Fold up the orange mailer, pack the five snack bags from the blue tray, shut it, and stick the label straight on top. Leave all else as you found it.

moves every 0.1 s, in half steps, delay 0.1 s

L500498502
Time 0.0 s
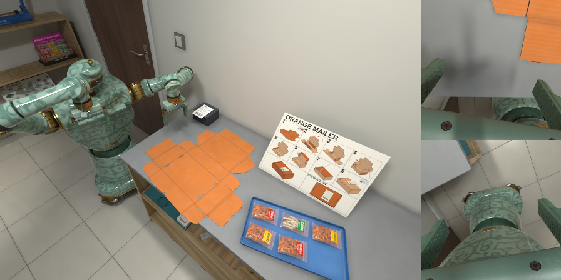C546 R371664424500600500422500438110e311623386 L456684467500600501422500437110e465651534

R498496502 L498496502
R497488504e500492502 L498488502e495486503
R497476504e497482506 L498476502e493472505
R497468504e494472509 L497466504498500498500e489462506
R497462504498500500500e494466511 L497460504e489456506
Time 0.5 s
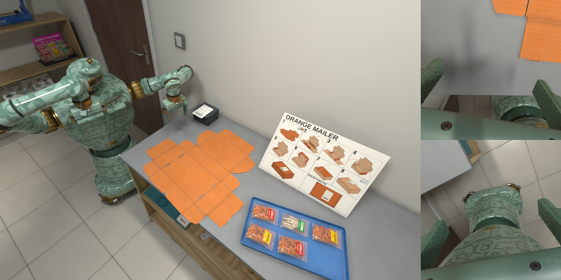C546 R371662424500600500422500438110e310621386 L456681467500600501422500437110e464648535

R498452502e491458515 L498452502e487448506
R497444504e489452518 L498444502e485442505
R498446502e489454518 L498446502e485444503
R500454500e491458515 L500454500e487450504
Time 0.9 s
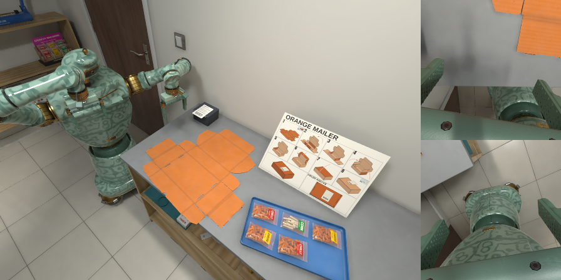C546 R370652424500600499422500438110e309612390 L455671467500600500422501437110e461637536

R500460500e492458513 L500458500e489454504
R500454502e489454516 L498454502e487448506
R497456504e489456514 L498454502498500500500e487450506
R498456502e491456515 L500454502e489452504
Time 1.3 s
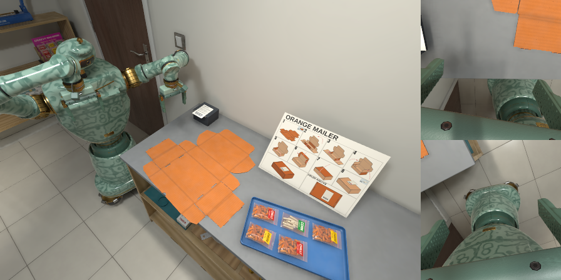C546 R370642424500600499422500438110e307603393 L455661467500600500422500437110e458626537

R500454500e491456515 L500456500e487452502
R500456500500500498500e491458515 L500458500e487452502
R500460500e492460513 L500460500e490456500
R500462500e494460513 L500460500e489456502
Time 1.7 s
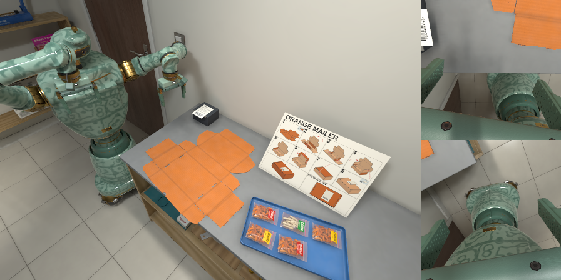C546 R370633425501600499422500438110e305594396 L455652467500600500422500437110e456616537

R500462502e496460513 L498460502e490456500
R500462502e496460511 L498460502e490458500
R500454500e496456513 L500456500e490452500
R498454500e495454515 L500454500e488450500
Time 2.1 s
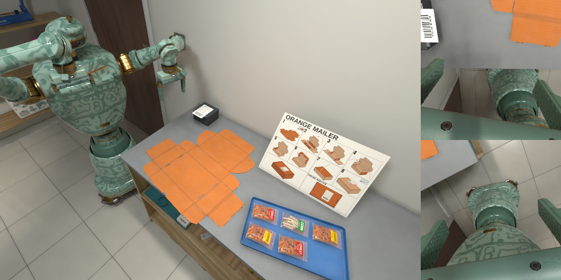C546 R370625425501600499422500438110e304585399 L455644467500600500422500437110e454606538

R498458500e496458513 L500458500e490454500
R500460500e496460513 L500460500e490456498
R500462500e498460512 L500462500e492458501
R500460500e498458512 L500458500500500500500e490456498
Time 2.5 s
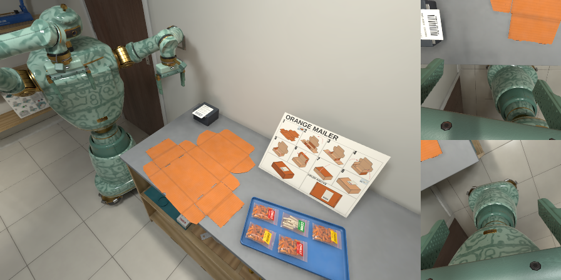C546 R370616424501600499422500438110e303576402 L455635467500600500422500437110e451596538

R500458500500500500500e498458512 L498458500e490454498
R500458500e498458512 L498460500e490456498
R500460500e498458512 L500460500e492456499
R500464500e498460510 L502464500500500500500e492456499
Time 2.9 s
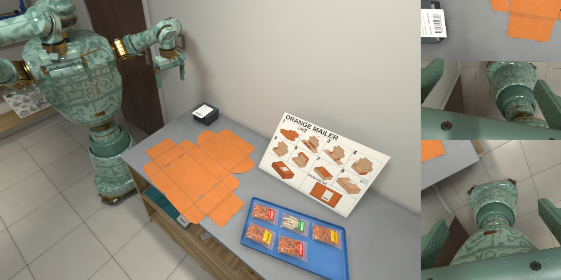C546 R370608424501600499422500438110e302567404 L455627467500600500422500437110e449587537

R500472500500500500500e499466506 L500472500e494462499
R500482498e500476502 L500482500e496474499
L500492500
hold
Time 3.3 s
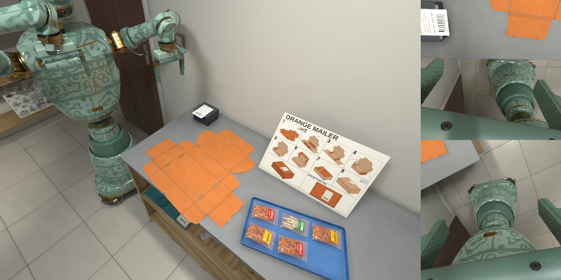C546 R370602424500600499422500438110e302560406 L455621467500600500422500437110e448579537

R500498500 L500498500500500500500
R500496500500500500500
hold
hold
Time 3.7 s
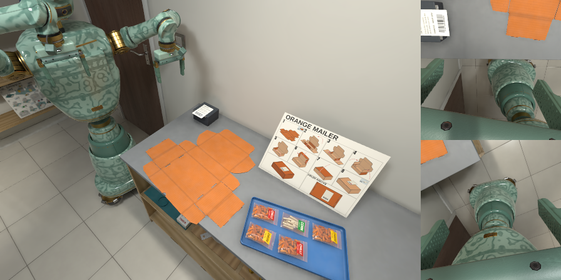C546 R371602424500600500422500438110e302560406 L456621466500600501422500437110e448579537

B501498502
B502494506
B504490512
B506485518
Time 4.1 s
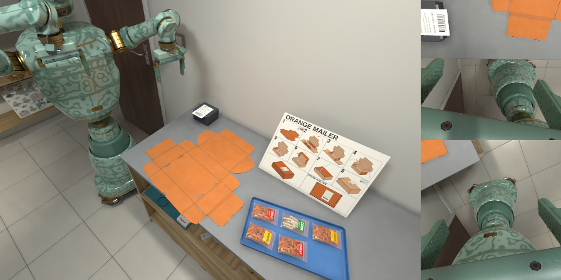C546 R371602423500600500422500437110e302560405 L456621467500600500423500437110e447579537

B508480524
B510476529
B512471534
B514466540
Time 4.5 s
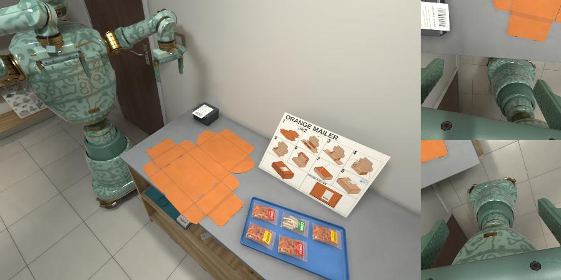C546 R373602419500600500427500432110e305560396 L454621468500600500427500432110e441579538

B516462545
B518459549
B520455554
B521451558
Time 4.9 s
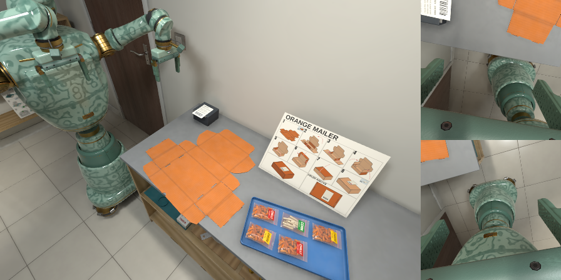C546 R377601412500600500436500423110e313560380 L451621471500600500436500423110e430579538

B523448562
B525445566
B526442569
B527440572
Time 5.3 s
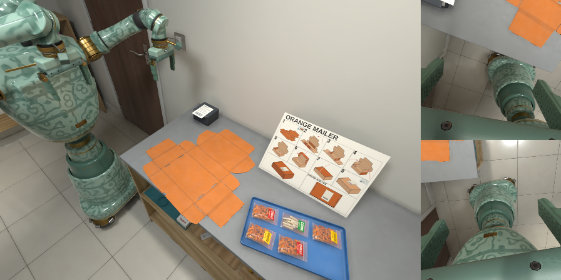C546 R384601402501600500451500413110e327560360 L446621474500600500451500413110e413579537

B529438575
B530435578
B531433580
B532432582
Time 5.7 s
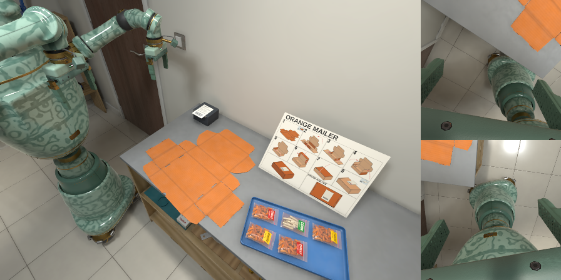C546 R396601392501600500474500403110e355560334 L439621477500600500474500403110e389579528

B532432583
B532431583
B533430584
B533430584
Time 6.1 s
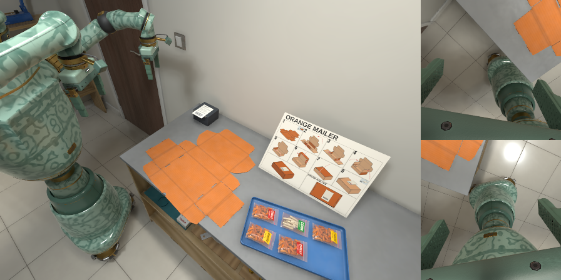C546 R409601385501600500495500400110e377560322 L433621478500600500496500400110e375579519

B533430584
B532431583
B532432583
B531433581
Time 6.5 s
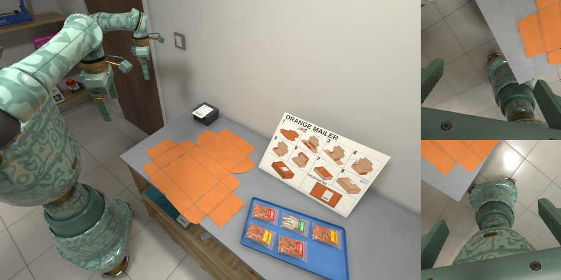C546 R425601381501600500520500402110e409560312 L426621476500600500520500402110e359579502

B531434579
B530436577
B528438575
B527440572
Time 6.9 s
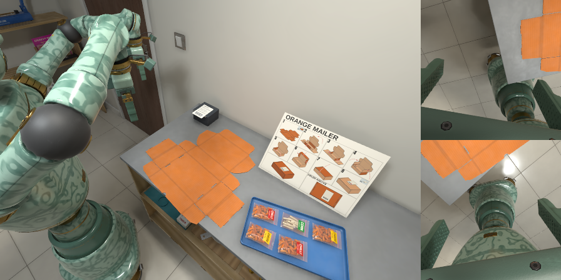C546 R440601381500600500542500409110e441560310 L419621474500600500542500409110e348579484

B526443568
B524446564
B523449561
B521453557
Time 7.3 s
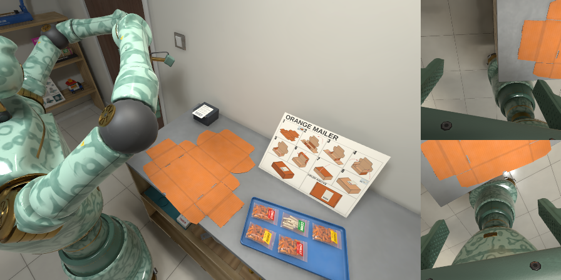C546 R453602384500600500559500420110e469560315 L414621471500600500560500420110e343579466

B519456553
B517460548
B516463543
B514468538
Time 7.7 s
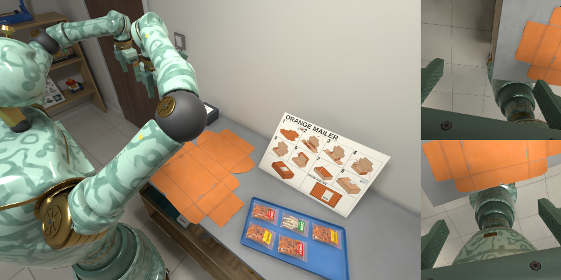C546 R463602389500600500571500430110e489560323 L410621468500600500572500430110e341579452

B511472533
B509477527
B508481522
B506486516
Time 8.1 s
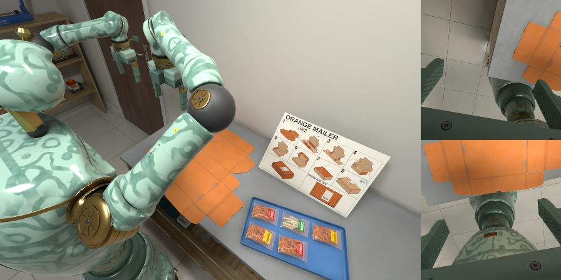C546 R469602392500600500578500437110e501560329 L408621466500600500578500438110e341579443

B503491511
hold
hold
hold
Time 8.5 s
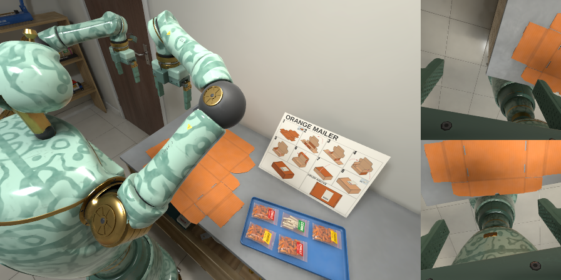C546 R471602393500600500580500440110e505560331 L407621465499600500580500441110e341579439

hold
hold
hold
hold
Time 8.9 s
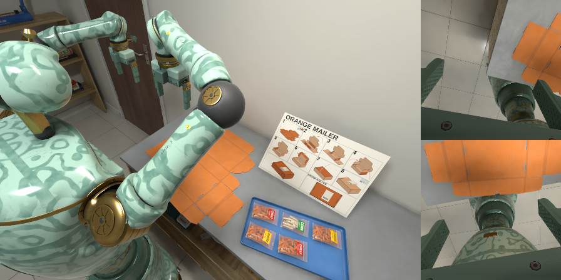C546 R470602393500600500580500440110e505560331 L407621465500600500580500441110e341579439

hold
hold
hold
B494498497
B483495491
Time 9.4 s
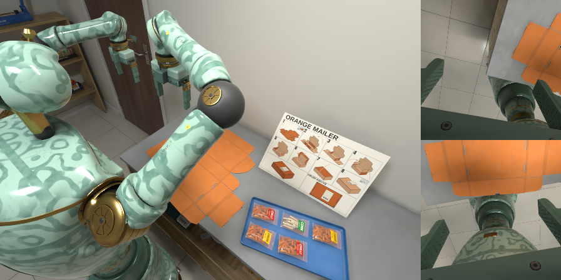C546 R470602393500600500580500440110e505560331 L407621465500600500580500441110e341579439

B475493488
B477493489
hold
hold
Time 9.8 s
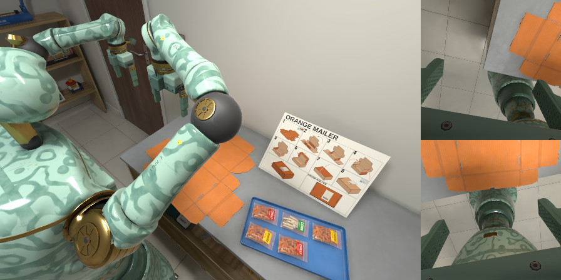C546 R469601382500600501578500438110e502560320 L408620455500600500579500438110e341579433

hold
hold
hold
hold
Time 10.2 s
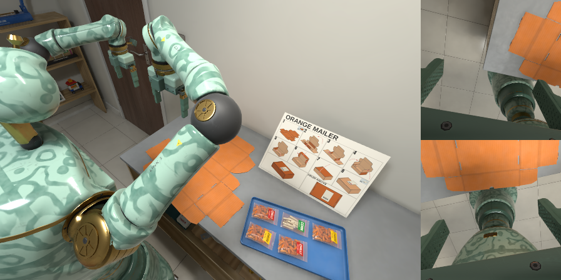C546 R469602383500600500578500438110e502560319 L409621456499600499579500438110e341579432

hold
hold
hold
hold
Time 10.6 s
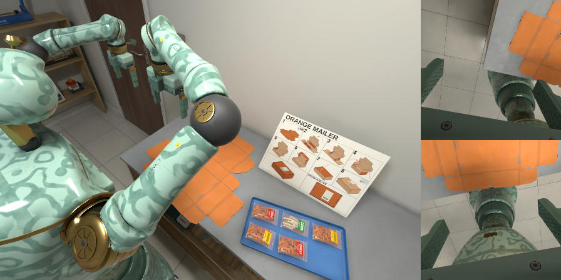C546 R469602383500600500578500438110e502560319 L408621456500600500579500438110e341579432

R519512463484512509500 L514524492500518500500
R540528428465524522500 L530556489498540500500
R556542392448534539500 L548586484498558500500
R554544370439538554500 L557600480498568500500
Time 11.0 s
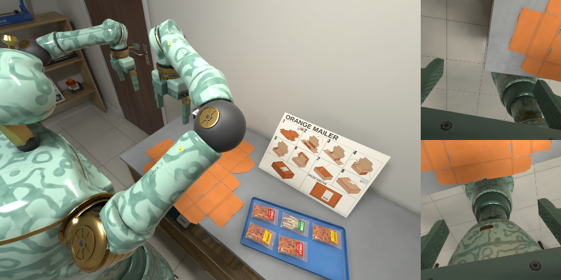C546 R473604375493599489573498431110e506562316 L411626455500600499569500428110e343582434

R536544379446538572500 L559606476498574500500
R516538409462536585500 L559608476498576500500
R494522468490540590500e557612423 L559608478498576500500
R477502524513548586500e538600434 L557610478496576497500
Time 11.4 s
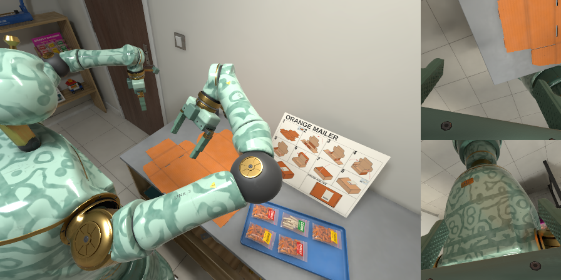C546 R481614352443574466553502415110e522581300 L423648450498600497524498403110e353596438

R475474571523560577500 L557608478496576497500
R484450599521570573500 L557610478498576498500
R509432616512576569500e507548471 L559608478498576498500
R535426620504580568500e504536476 L557606480498574498500
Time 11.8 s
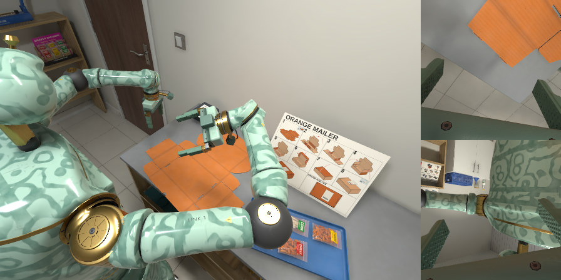C546 R476610364405531505505532405110e528599289 L435671446497600495470495405110e365612439

R564430617494580566500e502530476 L546586484500560498500
R587438611485578569500e502530480 L533562488500544498500
R608456601479574569500e501528484 L518532493500524498500
R623476594473572570500e501528486
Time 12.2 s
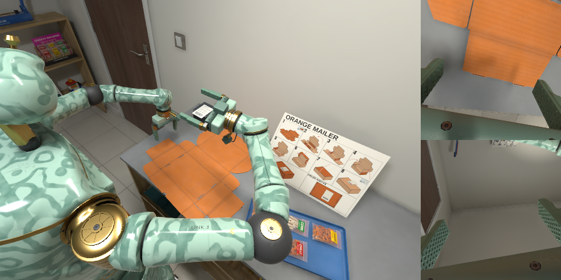C546 R488596388418489556443517420110e528605285 L445690442495600495432493427110e376625435

R634500579467570571500e500530490
R638524566465566571500e499534492
R637552549460562572500
R632576536458558574500
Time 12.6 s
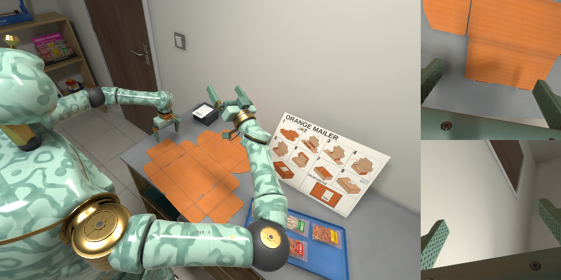C546 R515595405465475590416466458110e528610284 L446691442496600495429494430110e377626434

R618600520454554573500
R603618504452552575500
R586634487450552574500
R568646472448552574500
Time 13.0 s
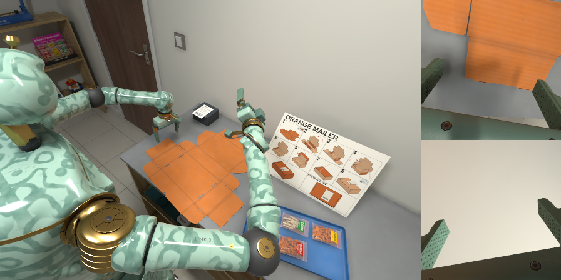C546 R540614410510501599440420507110e527625285 L446691442496600495429494430110e377626434

R542654457446548572500
R518656444444546571500
R493658428440546570500
R469654415437546568500
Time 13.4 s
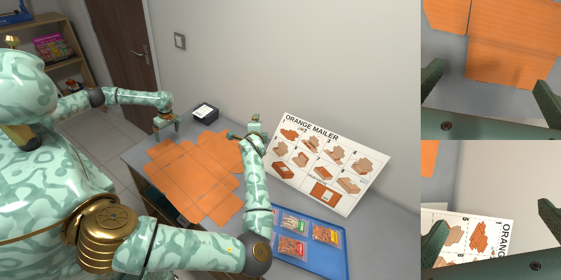C546 R550646402530547583497414551110e525631286 L446691442496600495429494430110e377626435

R447644401431544565500
R431630390428542562500
R420612382427538556500
R418592381426534548500
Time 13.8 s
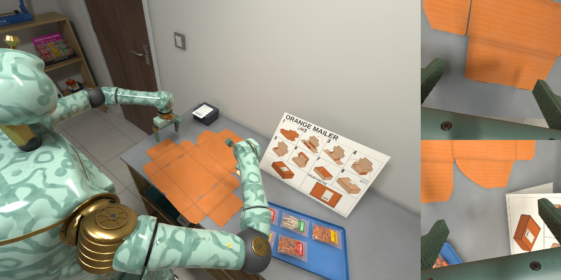C546 R540676382518589542550456574110e525631288 L446691442496600495429494430110e377626434

R432564402439526534500
R454538431456516520500
R474518463476506510500
R490506486
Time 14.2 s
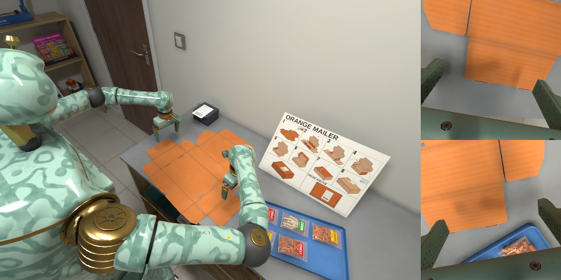C546 R527691363497600500571502571110e525630290 L446691442496600495429494430110e377626434

R499500496
hold
hold
hold
R498524498 L499526496
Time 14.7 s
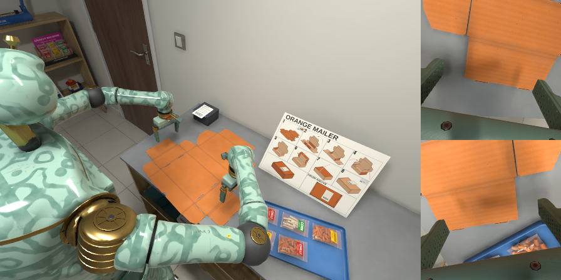C546 R526691361496600496571506570110e525630291 L446691442496600495429494430110e377626434

R499550496 L495552493
R499570496 L493572493
R499572496500502500500 L495574495
R497558495 L497558495
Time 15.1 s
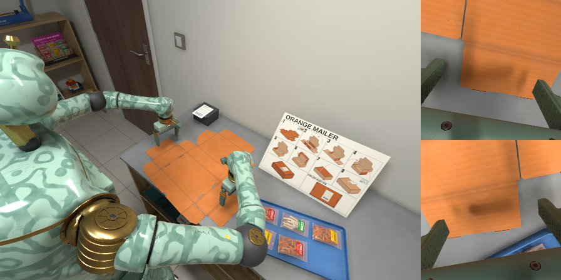C546 R526700360496600496571506570110e524635291 L445701441496600495429493430110e377631433

R498534498 L498534498
R500518500 L498518500
R500514500 L498512500
L500508500
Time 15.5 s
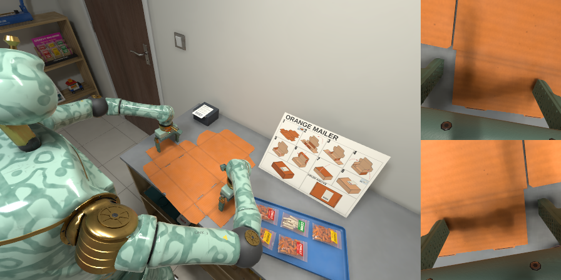C546 R525709360495600496571506570109e522639292 L444710440496600495429494430110e378636431

hold
hold
R486502499 L493502493
R474498499497498504500 L484498487
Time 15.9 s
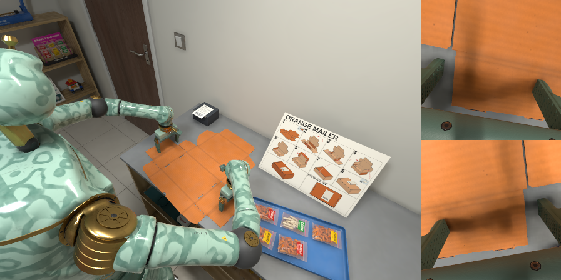C546 R525709360497600497572504570110e522639291 L444710440497600496429495430109e378637431

R467496500497494504500 L469498478498496502500
R467498500497490504500e501496506 L455498469498492502500
R469498502500488502500 L446498464498488502500
R471498503500486502500 L442498461498486502500
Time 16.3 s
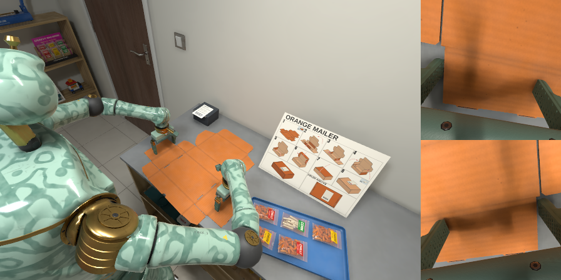C546 R520709360496600496569506572110e522639292 L439710436496600496431495428110e371637433

R475498502500488500500 L449500466500488502500
R481500503500490500500 L462500475500492500500
L480498486
R496500499
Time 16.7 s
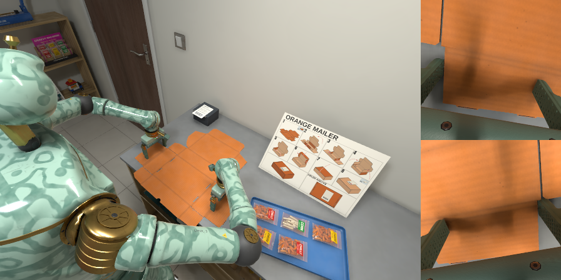C546 R515709361496600495563506578110e522639293 L429710430497600496437495422110e361636435

L500500500498500502500
hold
hold
R499466508499516504460 L498476498500500500460
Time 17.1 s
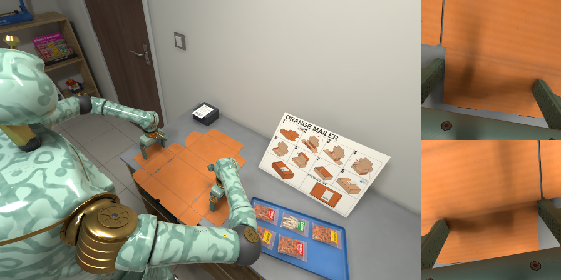C546 R515709361496600495562506578110e522639293 L428710429496600495438494422110e360636435

R499438518498538510460 L501452492500500498460
R499442530497566518460 L512444470505504485460
R497466540497588526460 L525456442510508469486
R495478548497600528460 L532470423513510460500
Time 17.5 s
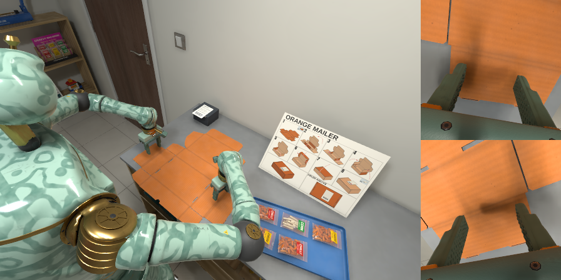C546 R515701364488599497580511559059e523635295 L429702427501600496437497423059e358633436

R495482548495602528469 L536484413514512456500
R495486548495602528500 L539490409515512452500
R495490548493600527500 L539490409513512452500
R491496547489600528500 L531492406513514452500
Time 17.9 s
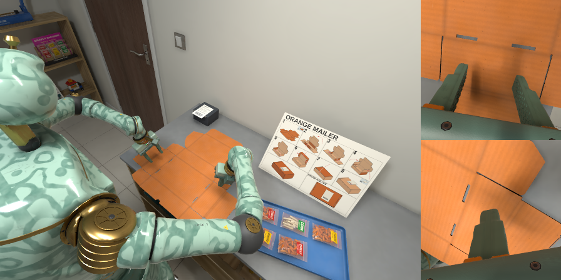C546 R514697375470595510595530490000e523634298 L437698410531595506435526429056e353638434

R489500549484600530500 L520496404513516453500
R487508548478598531500 L499502404510520457500
R485512550472594533500 L483508405509522459500e450550460
R482518552467592537500 L472512408509524461500
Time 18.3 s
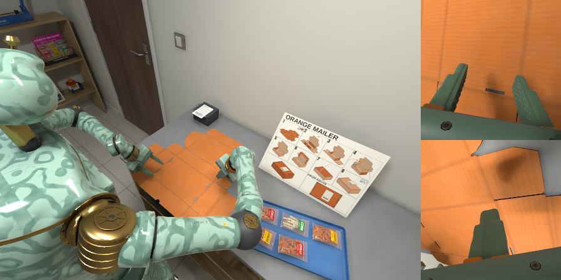C546 R512697385463590524555542428000e523635301 L441697390561579507440552439056e348650427

R480522551467592539500 L472516408509524463500
R480524551465592538500 L482522411508520465500
R483524550465590538500 L494530422508514469500
R484520546467582535500 L520538457506502481500
